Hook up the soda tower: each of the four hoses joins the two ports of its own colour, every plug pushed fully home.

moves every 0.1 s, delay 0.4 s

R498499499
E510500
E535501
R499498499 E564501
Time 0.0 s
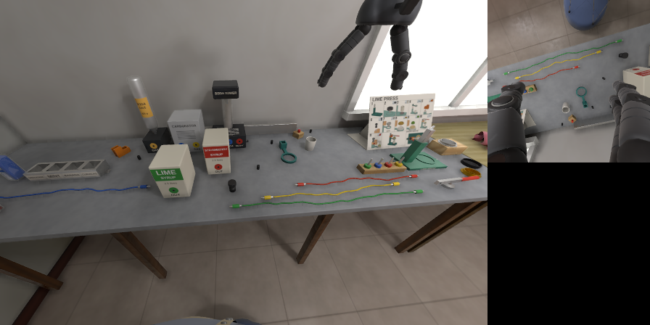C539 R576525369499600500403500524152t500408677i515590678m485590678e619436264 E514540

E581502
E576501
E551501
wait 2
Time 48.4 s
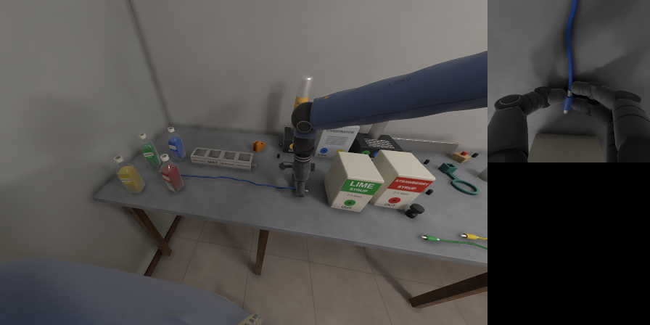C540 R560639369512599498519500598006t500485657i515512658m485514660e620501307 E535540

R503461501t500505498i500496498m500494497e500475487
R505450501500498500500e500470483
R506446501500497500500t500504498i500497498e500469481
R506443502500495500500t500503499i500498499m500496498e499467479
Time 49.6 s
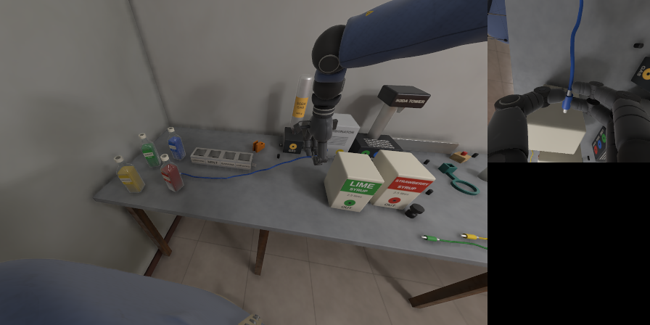C540 R566592371513599502500498600008t500484659i515514660m485514661e619472289 E535540

R521493541502482500500e495504509
R522513543502481500500e499515517
R522524541502481500500e503521519
R526527536502482501500e508523517
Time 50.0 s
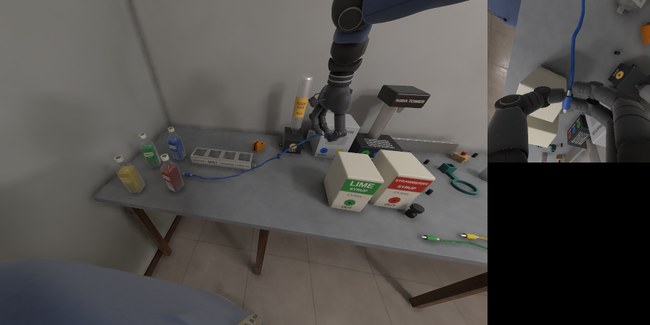C540 R571573377511599507478496597007t500484658i515514660m485514661e617461280 E535540

R532524532503482501500e511521512
R540520525503481501500
R547514518503481501500
R551507510502482501500
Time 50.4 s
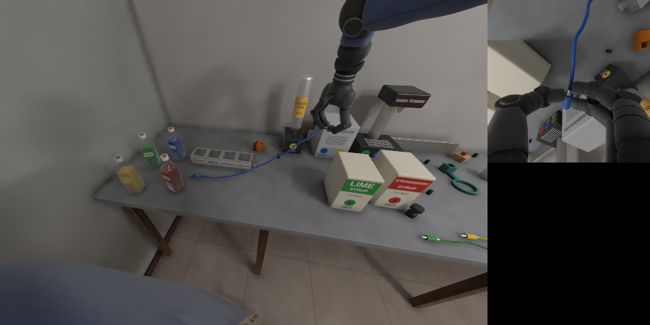C540 R581577396507599511449494586007t500484658i515514660m485514661e616465285 E535540

R553501503502482501500e521507488
R553498497502481501500
R554496494502481501500e528513485
R554499493502482501500e529519488
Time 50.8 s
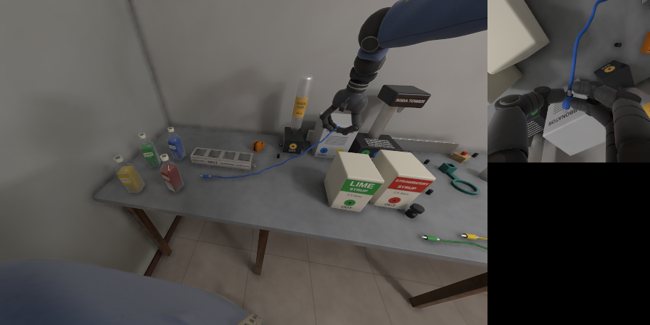C540 R599585406501599515428490569007t500484658i515514660m485514661e622472287 E535540

R553504493501482501500e528524492
R552509493501482501500e526528497
R551513493500483501500e522529500
R549519493500485501500e519531504
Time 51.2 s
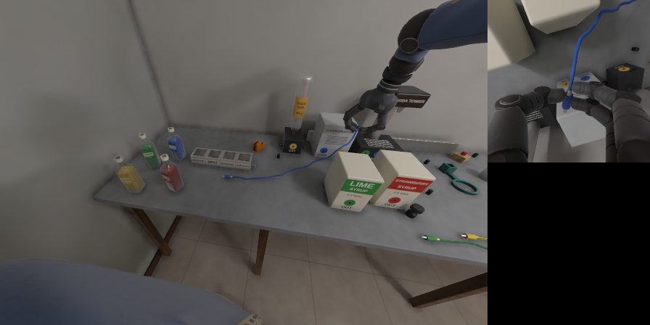C540 R622584405494598517412487546007t500484658i515514660m485514661e631475280 E535540

R547524493500487501500e516531506
R544530494500489500500e515535508
R541534494500492500500t500504498i500497498m500495497e514538510
R537539495500494500500i500497499m500496498e512538511
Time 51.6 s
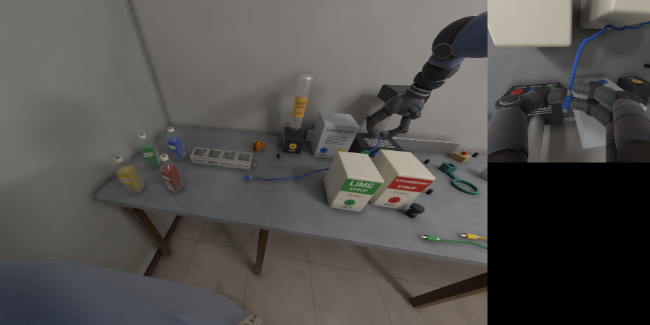C540 R642588402488598516405484525008t500484658i515514660m485514661e642484277 E535540

R531543497500496500500t500503499i500498499e511541511
R518547501i500497499e509542511
R506547504
R499537508
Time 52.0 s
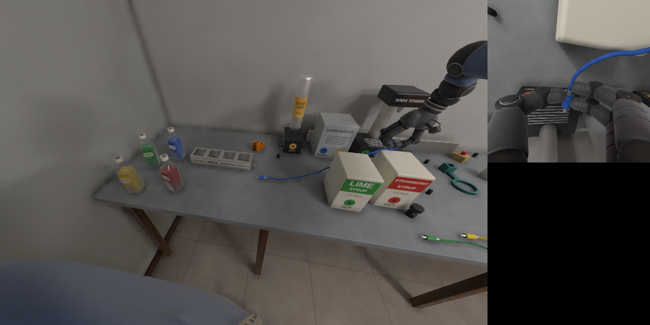C540 R663603399483598514402482509008t500484658i515514660m485514661e649498278 E535540

R496524510t500504498
R497512511i500496498m500496498
R499504510t500503498i500497498m500497498
R500500506i500497499
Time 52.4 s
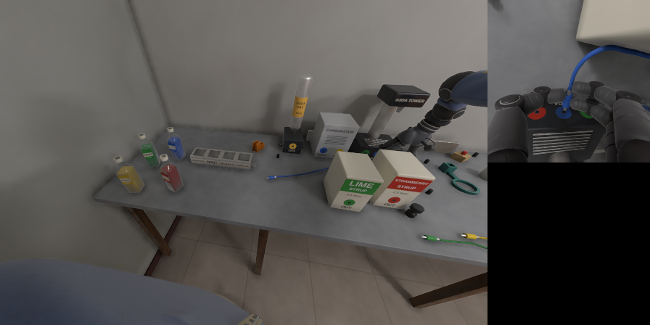C540 R670623400482598513402482506008t500483659i515514660m485513661e652513282 E535540

hold
hold
R498498500
R498498500501500499500
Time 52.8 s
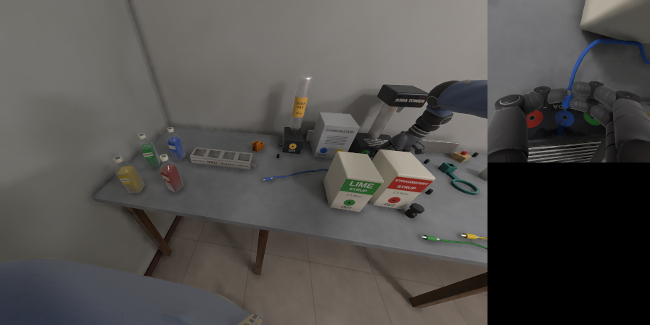C540 R670628404483598513402482506008t500483659i515514660m485513661e651519287 E535540

R497498501505503499500
R497496501508505499500
R499495501507505500500
R499496503
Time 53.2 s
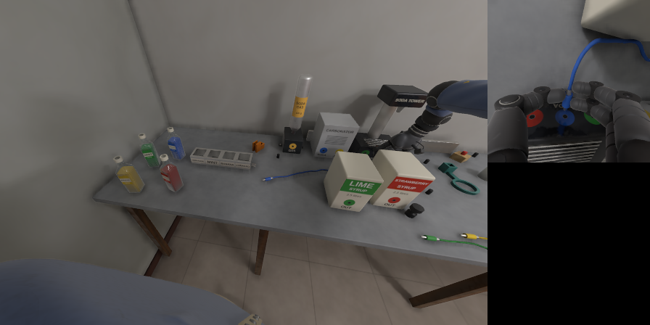C540 R670628405483598513402482506008t500483659i515514661m485513660e650519288 E535540

R498499504
R498499504
R499498503
R500498503
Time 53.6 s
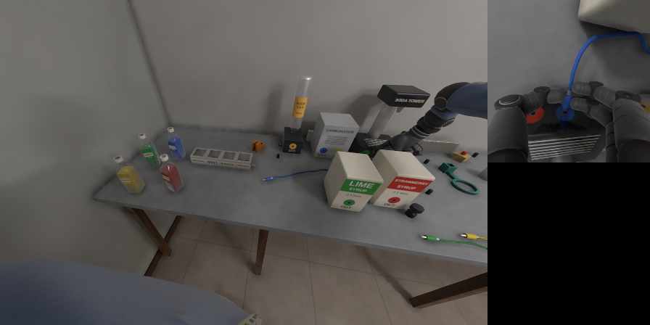C540 R670627406485596522402483510008t500483659i515514661m485513660e656519280 E535540

R500498503
R499498503
R499498502
Ri500497498m500496498
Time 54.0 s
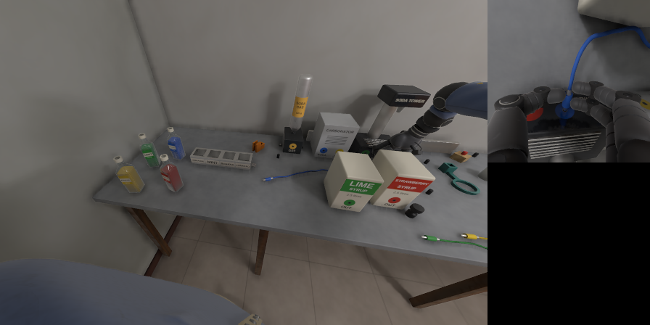C540 R670627408485596523402482510008t500483659i515514661m485513660e656520281 E535540

Rt500504498
Rt500505498i500496498m500495498
Rt500507497i500495497m500494497
Rt500511494i500491495m500490495
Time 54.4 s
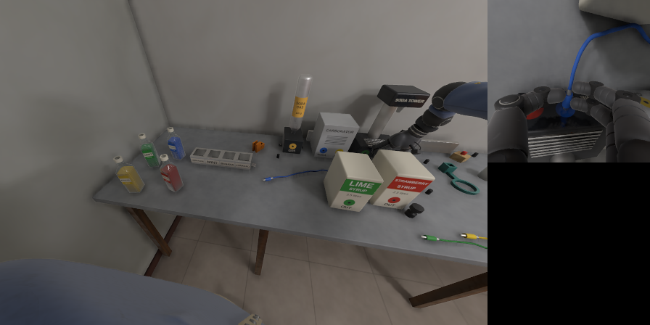C540 R670627409485596523402482510008t500483659i515514661m485514660e655520283 E535540

R498498500501501500500t500516490i500487492m500486492
hold
R499499500t500516490i500488493m500485492
R499499504t500515491i500490494m500486493
R499498508i500489494
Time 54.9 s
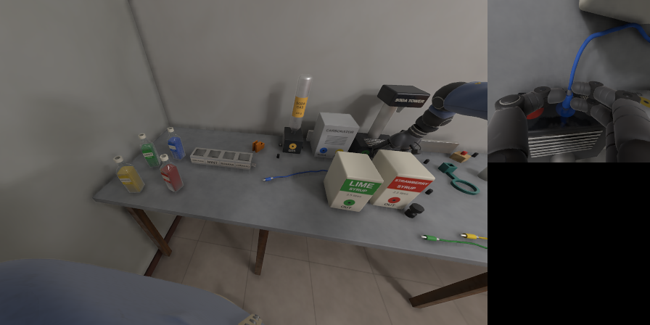C540 R670627409485596523402482510007t500484659i515513660m485514660e655520283 E535540

R500498511t500516490i500489493m500485492
R500498511
R500498508
R499497506
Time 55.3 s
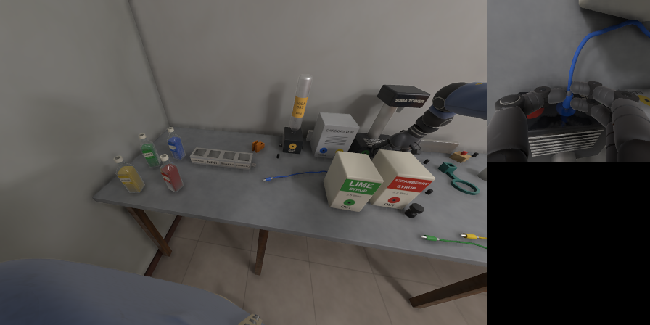C540 R671627410485596524402482511006t500484659i515512660m485514660e656521282 E535540

hold
hold
R499498503t500514491i500491494m500487493
R499498501t500504496i500500498m500496497
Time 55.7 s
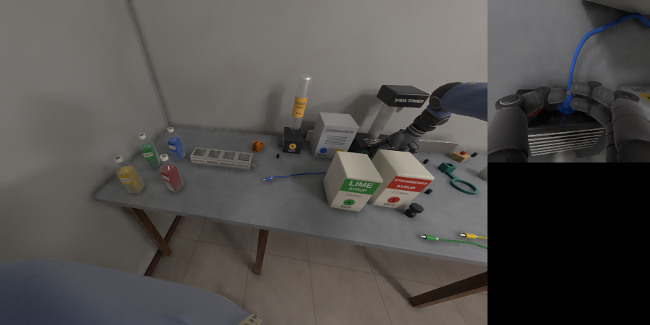C540 R671628412485596524402482511006t500484659i515511660m485514660e654522286 E535540

R499498500t500494500i500510500m500507499
Rt500489502i500513501m500511500
Rt500488503i500513501m500512501
Rt500493501i500507501m500507501
Rt500498499i500502500
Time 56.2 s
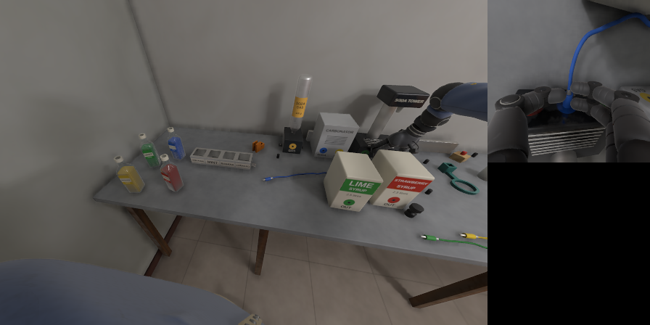C540 R671628412485596524402482511006t500484658i515512660m485514660e654522285 E535540

hold
hold
hold
hold
